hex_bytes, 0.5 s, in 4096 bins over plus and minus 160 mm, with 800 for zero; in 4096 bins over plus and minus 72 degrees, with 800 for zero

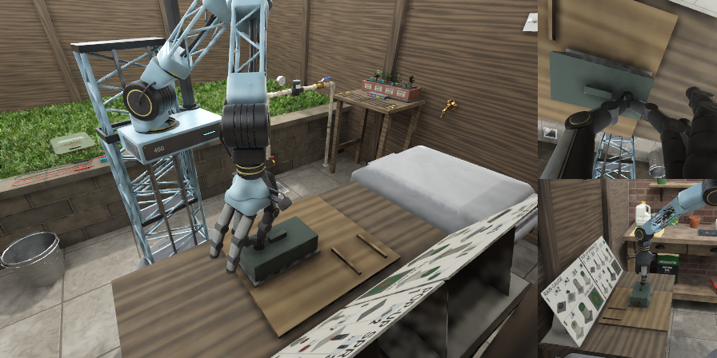R -41 458 489, 2 100 0, -71 2 -70, 5, tips 0 -13 175, 30 102 172, 0 15 177, -30 103 172. Camera 1434, -1 52 85, 100 3 0

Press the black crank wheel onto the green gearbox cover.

8007FF800800800800E0C80079D8168008AD77A80086E82280087779E
